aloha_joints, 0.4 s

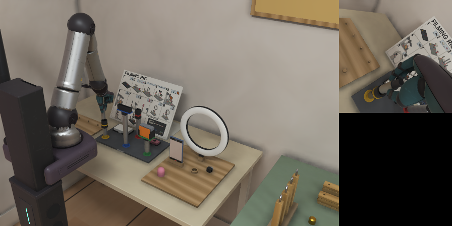R joints -8 27 15 124 -13 -8 1, 457 196 924, 1 3 -100, 85 52 2, 15, tips 15 29 124, 24 59 125, 7 59 125, -10 43 56, -22 42 51. Torso joints 704. Base. Camera -679 -1016 1781, 72 50 -47, 58 -81 2
[-0.141, 0.468, 0.258, 2.172, -0.219, -0.142, 0.018, 0.15, 0.015, 0.029, 0.124, 0.024, 0.059, 0.125, 0.007, 0.059, 0.125, -0.010, 0.043, 0.056, -0.022, 0.042, 0.051, 0.704, 0.000, 0.000, 0.000]

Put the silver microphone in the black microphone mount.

[0.147, 0.559, 0.537, 2.054, -0.298, 0.094, 0.031, 0.00, 0.016, 0.042, 0.121, 0.022, 0.052, 0.123, 0.006, 0.054, 0.123, -0.010, 0.043, 0.056, -0.022, 0.042, 0.051, 0.704, 0.000, 0.000, 0.000]
